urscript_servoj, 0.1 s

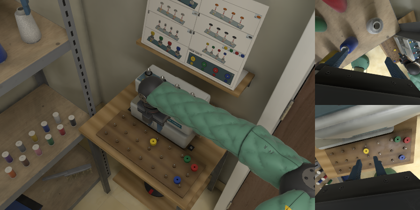R joints 102 61 -112 103 87 -76 84, 778 -422 852, 7 -6 -100, -66 -75 0, 35. L joints 120 14 -104 64 -62 97 -132, 902 -9 1260, 0 0 -100, 0 -100 0, 110. Torso joints 585. Camera 178 -373 1715, 63 -6 -78, -7 -100 2
servoj([1.7726, 1.0609, -1.9589, 1.8004, 1.5204, -1.3257, 1.4657]) # right
rq_move(174) # right
servoj([2.0967, 0.2508, -1.8126, 1.1256, -1.0768, 1.6954, -2.2963]) # left
rq_move(0) # left
set_torso([0.585])

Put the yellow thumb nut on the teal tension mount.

servoj([1.7242, 1.0283, -1.9885, 1.7517, 1.5445, -1.2654, 1.4462]) # right
servoj([2.0976, 0.2509, -1.8120, 1.1244, -1.0762, 1.6966, -2.2970]) # left
set_torso([0.584])
